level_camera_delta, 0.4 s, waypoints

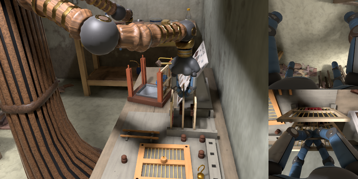R 190 491 935, 0 100 0, 84 0 55, 6, tips 0 -13 177, 10 -3 175, -3 13 177, -13 3 177. L -72 568 2072, 0 100 0, 62 0 -79, 195, tips 0 110 179, 110 0 179, 0 -110 179, -110 0 179. Camera 673, -3 44 90, 100 7 0

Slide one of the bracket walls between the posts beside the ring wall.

R500470500500499500494t500527480i467507473m504461467r539493467 L500500500500501501500
